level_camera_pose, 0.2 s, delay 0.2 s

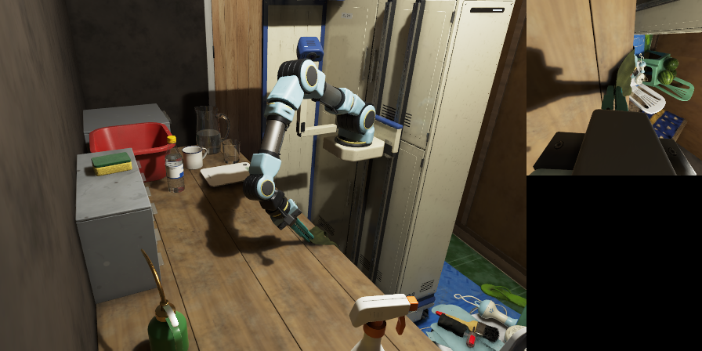R 144 655 948, 62 77 16, 74 -64 20, 3. Camera 676, 0 43 90, 100 -1 0
R536664487562577516574436520003

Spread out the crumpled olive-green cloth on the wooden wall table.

R525664482542589515584455531005
